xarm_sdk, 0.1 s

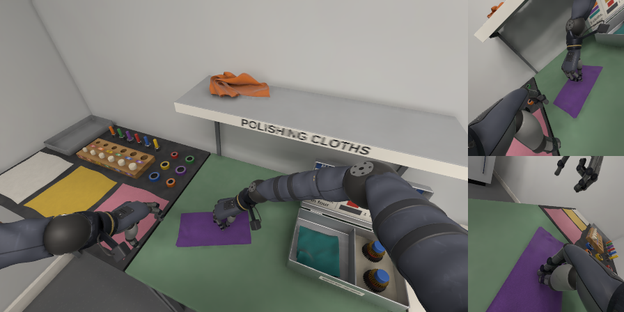R 510 39 18, 0 8 -100, -1 100 8, 0, tips 15 40 126, 25 48 125, 7 49 126, -10 40 66, -22 39 59. L 415 242 173, 8 -4 -100, -90 43 -9, 71, tips 15 -4 124, 24 -90 125, 6 -90 125, -10 -40 66, -21 -39 59. Head 0 43. Camera 133 0 721, 73 0 -68, 0 -100 0
right.set_servo_cartesian([510.3, 38.7, 17.9, 175.4, 0.2, -179.2])
right.set_gripper_position(0)
right.move_thumb(14.6, 39.6, 125.8)
right.move_index(24.6, 47.9, 125.0)
right.move_middle(6.7, 48.7, 126.4)
right.move_ring(-9.8, 40.1, 66.4)
right.move_little(-21.7, 38.9, 59.4)
left.set_servo_cartesian([414.8, 242.4, 172.8, -175.1, -0.2, -115.4])
left.set_gripper_position(627)
left.move_thumb(15.1, -3.8, 124.5)
left.move_index(24.2, -89.6, 125.1)
left.move_middle(5.9, -89.7, 125.2)
left.move_ring(-10.0, -40.3, 65.9)
left.move_little(-21.3, -39.0, 59.2)
head.move(0.0, 43.0)

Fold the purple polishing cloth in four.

right.set_servo_cartesian([510.4, 38.9, 24.7, 175.3, 0.1, -179.2])
right.move_thumb(15.6, 47.6, 122.8)
right.move_index(22.6, 44.9, 124.0)
right.move_middle(5.7, 44.7, 124.4)
right.move_little(-21.5, 38.9, 59.5)
left.set_servo_cartesian([415.0, 242.5, 172.8, -175.1, -0.2, -115.4])
left.set_gripper_position(626)
left.move_thumb(15.1, -3.9, 124.5)
left.move_ring(-10.0, -40.5, 66.0)
left.move_little(-21.2, -39.2, 59.1)
